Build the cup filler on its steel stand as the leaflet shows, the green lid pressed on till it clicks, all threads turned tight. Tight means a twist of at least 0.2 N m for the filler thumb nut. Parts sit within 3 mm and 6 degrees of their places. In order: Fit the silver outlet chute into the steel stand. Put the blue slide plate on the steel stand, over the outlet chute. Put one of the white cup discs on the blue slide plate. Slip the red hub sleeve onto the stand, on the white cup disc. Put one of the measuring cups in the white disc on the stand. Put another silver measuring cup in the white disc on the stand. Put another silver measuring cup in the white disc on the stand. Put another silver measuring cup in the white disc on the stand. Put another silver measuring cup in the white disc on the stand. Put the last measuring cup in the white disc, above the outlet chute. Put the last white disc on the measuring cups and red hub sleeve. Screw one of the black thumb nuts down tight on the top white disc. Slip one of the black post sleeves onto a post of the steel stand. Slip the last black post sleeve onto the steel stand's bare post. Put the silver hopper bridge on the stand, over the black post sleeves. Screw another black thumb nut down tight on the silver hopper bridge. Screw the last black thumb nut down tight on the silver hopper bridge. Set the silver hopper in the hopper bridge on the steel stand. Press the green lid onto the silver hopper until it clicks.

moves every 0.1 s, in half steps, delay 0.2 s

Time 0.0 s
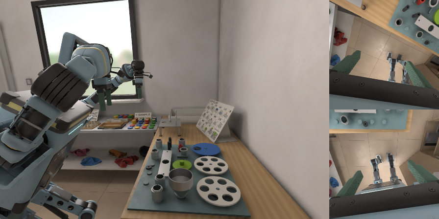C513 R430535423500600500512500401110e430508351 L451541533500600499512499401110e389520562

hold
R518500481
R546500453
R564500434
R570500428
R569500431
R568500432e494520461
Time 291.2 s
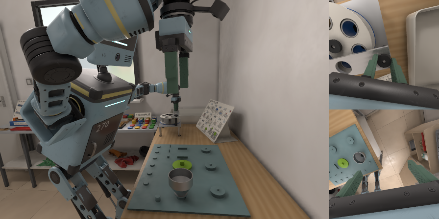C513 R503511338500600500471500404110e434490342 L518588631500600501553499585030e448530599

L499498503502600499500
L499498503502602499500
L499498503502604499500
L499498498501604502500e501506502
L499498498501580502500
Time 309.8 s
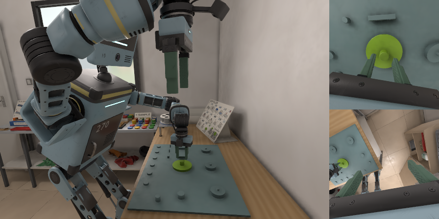C513 R503511338500600500471500404110e434490342 L514618454499600501592501460040e506554530

L500500500
hold
L500502500
L500512500
L500524500
L499534498
L499538498
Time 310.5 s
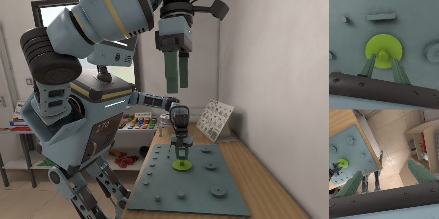C513 R503510338500600500471500404110e434490342 L515619454500600500592500460040e506555530

L500530500
L500518500
hold
hold
L501500502500500500474
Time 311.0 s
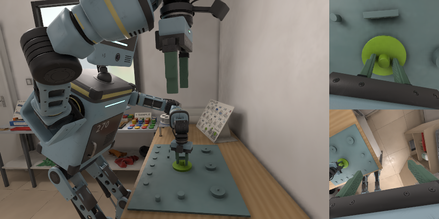C513 R503511338500600500471500404110e434490342 L514627454500600500592501460040e505559529

hold
hold
hold
hold
hold
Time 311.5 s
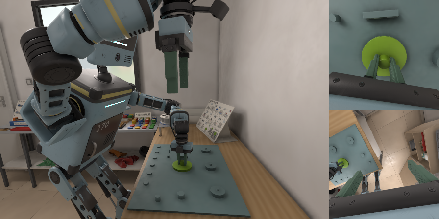C513 R503511338500600500471500404110e434490342 L514627454500600500592501460025e505559529

hold
hold
L498500501
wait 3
L500480500
L499458506
L502444532
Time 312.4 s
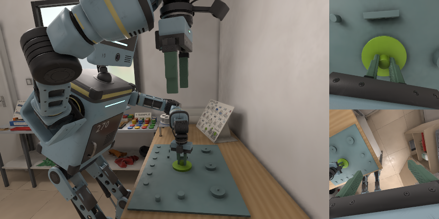C513 R503511338500600500471500404110e434490342 L514627455500600500592501460024e505559530

L503442563500498500500
L501444583
L501448590
L502450592
L502452592
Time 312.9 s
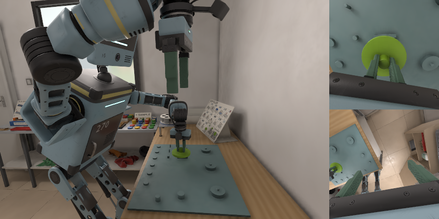C513 R503511338500600500471500404110e434490342 L514613466500600500592500461024e504552542

L502454594501498502500
L502452594e457462581
L502452594
L504452593
L502452592
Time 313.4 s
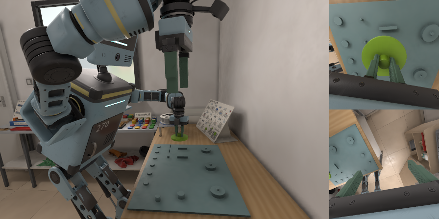C513 R503510338500600500471500404110e434490342 L515598494500600500592500462024e494543566

L502452592502498499500
L504452593
L504452593501498502500
L504452593
L502452592
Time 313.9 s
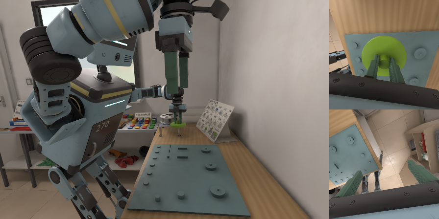C513 R503511338500600500471500404110e434490342 L515585520500600500593500463024e477536584

L502452592
L502452592500498500500
L504452593
L504452593
L504452593
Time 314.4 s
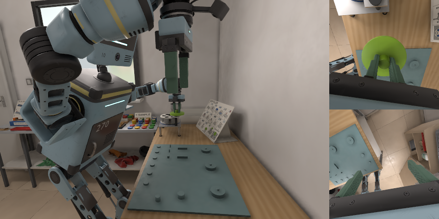C513 R503511338500600500471500404110e434490342 L515572545500600500593500464024e460532595

L502452592502498499500
L504454593
L505462595e483502506
L504478598501498502500e483506506
L505492602e480504506
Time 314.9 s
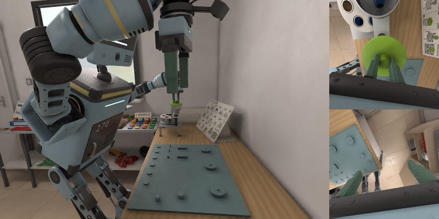C513 R503511338500600500471500404110e434490342 L516559571500600500594500465024e449530599

L504502605e480502506
L505512602
L505524580502498499500
L504532557
L502522532
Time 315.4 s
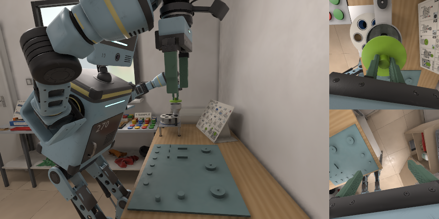C513 R503510338500600500471500404110e434490342 L516558596499600500594501465024e445531600

hold
hold
hold
hold
hold
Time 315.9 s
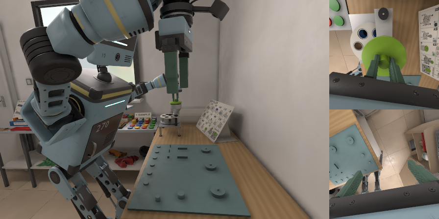C513 R503511338500600500471500404110e434490342 L516562604500600501594501466024e443531600

L501506497
L501512497
hold
L500502500499500498500
hold
hold
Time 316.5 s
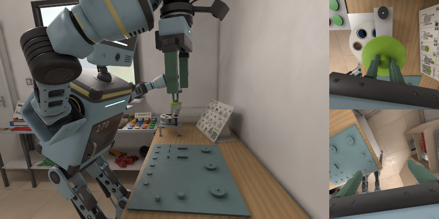C513 R503511338500600500471500404110e434490342 L516564604500600501594500466024e443531600

hold
L500502500
L500504500
L500506500
L500508500
L500510500
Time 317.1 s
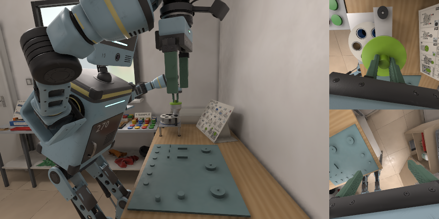C513 R503511338500600500471500404110e434490342 L516564604500600500594500466024e442531600

L500508500
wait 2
L500506500
L500512500
L500516500
L500518500499500503500
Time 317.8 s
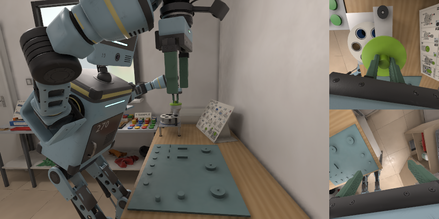C513 R503511338500600500471500404110e434490342 L516566604500600501594500466024e442531600

L500520500499500503500
L498522501
hold
hold
L498516501
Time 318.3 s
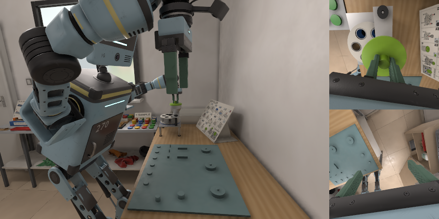C513 R503511338500600500471500404110e434490342 L516566604500600501594500466024e442531600

L498508501
L498502501
L498498501
L498494501
L498492501
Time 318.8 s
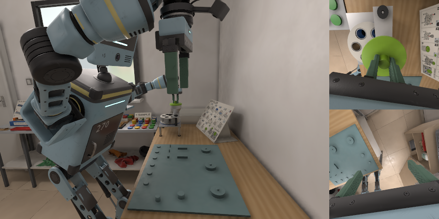C513 R503511338500600500471500404110e434490342 L516566604500600501594500466024e442531600

L497492499
hold
hold
hold
L500504500
L500510500500500500500
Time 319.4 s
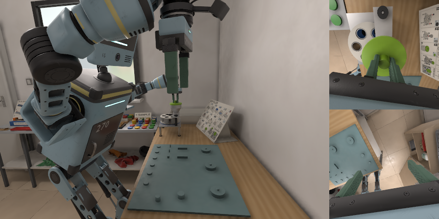C513 R503510338500600500471500404110e434490342 L516565604500600501594500466024e442531600

hold
hold
hold
L500502500500500500510
hold
hold
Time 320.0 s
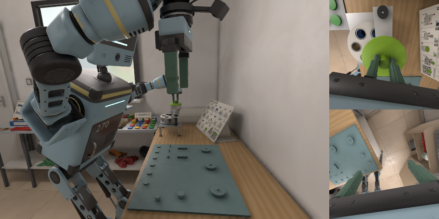C513 R503511338500600500471500404110e434490342 L516566604500600501594500466024e442531600

L500502500
L500488500
L498464501
L502456499
L503468498
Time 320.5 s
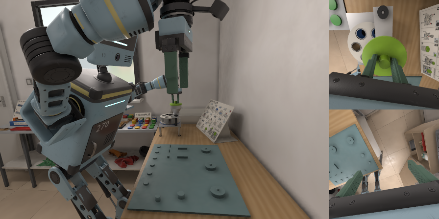C513 R503511338500600500471500404110e434490342 L516565604500600501594500466034e442531600

L506482498
L509486499
L509486499
L506486498
L506486498
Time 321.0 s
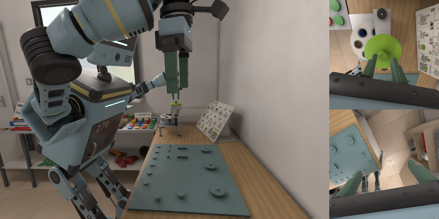C513 R503511338500600500471500404110e434490342 L517557604501600500594500466034e445530600

L507486500
L507486500
L507484500
L507484500e511490495
Re499496498 L508488497501500502517e509486496
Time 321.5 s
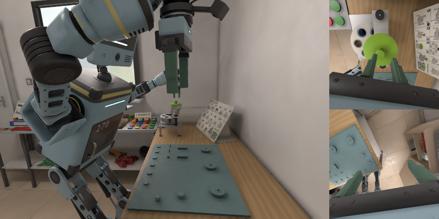C513 R503511338500600500471500404110e434490342 L519554604500600500594500466034e449530599

L509494492e509492496
Re501502502 L510500489e509498496
L510496489499500498500e507498496
L508498490e509500496
L508496490e509502496
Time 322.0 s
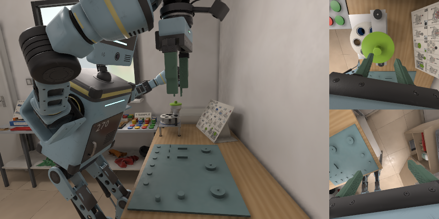C513 R503511338500600500471500404110e434490342 L521551603500600501594501466051e452528598

L509500492e511504495
L507502493e508504495
Re501500502 L507500493e497478499
L508496490e494466499
L512494485500500500500e501458497
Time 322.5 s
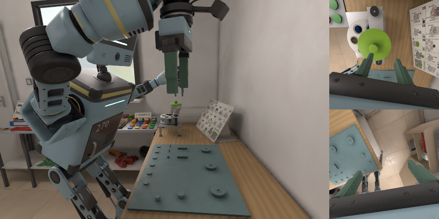C513 R503511338500600500471500404110e434490342 L524551600500600500594500466051e454529597

L517490479e501452494
L522492476e505452492
L518500455500502500509e505456492
L510506427e494458494
L493514412e483458497
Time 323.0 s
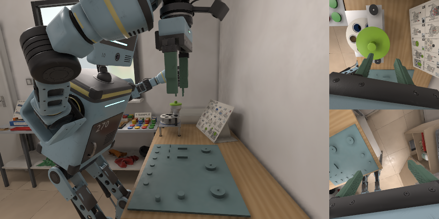C513 R503511338500600500471500404110e434490342 L525550598500600500594500467051e453523597

L477516410e478448495
L468520411e476456496
L463520414e483478499
L464522423
L470524439
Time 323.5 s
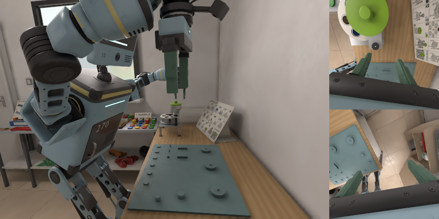C513 R503510338500600500471500404110e434490342 L524553575501600501594500466060e449510595

L478518459
L489508483
hold
hold
hold
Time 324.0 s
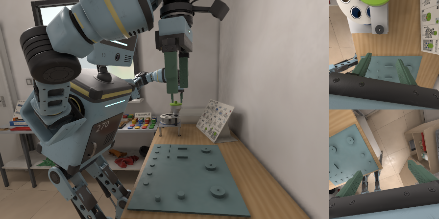C513 R503511338500600500471500404110e434490342 L517558561501600501594499466060e448509595

hold
hold
hold
hold
hold
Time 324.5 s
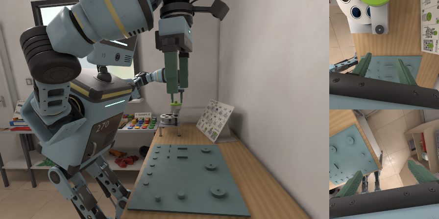C513 R503511338500600500471500404110e434490342 L517558562501600500594499466060e447509595

hold
hold
hold
hold
hold
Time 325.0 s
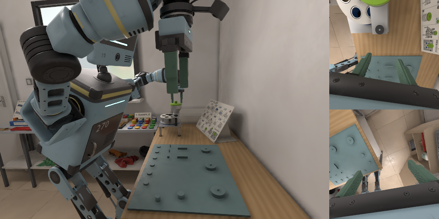C513 R503511338500600500471500404110e434490342 L517558562501600500594499466060e447509595

done
